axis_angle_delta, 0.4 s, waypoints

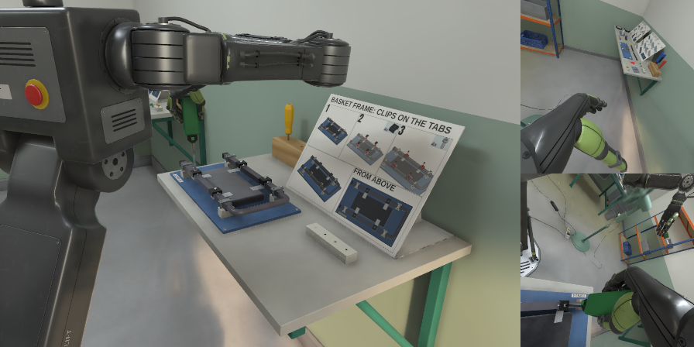R 383 -45 214, 33 11 -94, -33 94 0, 37, tips 8 17 124, 21 67 125, 5 71 125, -12 73 120, -27 67 109. L 333 481 368, 57 -50 -65, -45 -85 27, 96, tips 15 12 123, 21 -106 124, 4 -106 125, -13 -107 122, -28 -104 102. Base. Camera -515 -598 467, 87 33 -37, 36 -93 0

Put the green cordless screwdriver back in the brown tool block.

right position: 0.0 -0.2 0.5; rotation: -0.01 0.02 1.00 12.5; gripper: 2.1; thumb: 1.8 3.7 -1.1; index: -0.1 -1.0 -0.3; middle: -0.1 -0.9 -0.2; ring: 0.0 -0.7 -0.2; little: 0.0 0.0 0.0
left position: 0.0 0.0 0.0; rotation: 0.69 -0.72 0.07 0.1
base: 0.0 0.0 0.0
